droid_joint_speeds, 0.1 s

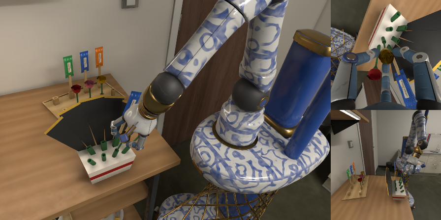R joints -5 8 -3 133 -43 34 121, 432 -81 190, 22 -38 -90, 5 -92 40, 32, tips 0 -24 146, 22 12 146, -21 12 146. Torso joints 576. Base. Camera 663 442 762, -44 -65 -62, -87 47 12

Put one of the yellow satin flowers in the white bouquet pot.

[0.00, 0.00, 0.00, 0.00, 0.00, 0.00, 0.00, 0.75, 0.000, -0.015, -0.001, 0.012, 0.004, 0.001, 0.000, 0.000, 0.000, 0.000, 0.000, 0.000, 0.00]
